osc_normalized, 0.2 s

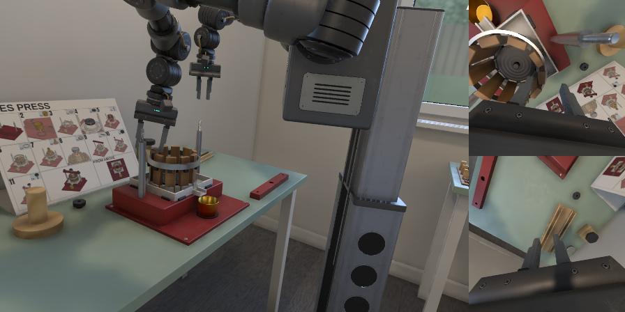R 429 -371 1057, 0 0 -100, 90 43 0, 25. L 488 -6 938, 15 6 -99, 92 37 17, 54. Base. Camera 146 823 1174, 11 -96 -27, -99 -14 9

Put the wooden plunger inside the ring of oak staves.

[0.000, 0.000, 0.000, 0.000, 0.000, 0.000, 0.55, 0.000, 0.000, 0.000, 0.000, 0.000, 0.000, 0.02, 0.000, 0.000, 0.000]
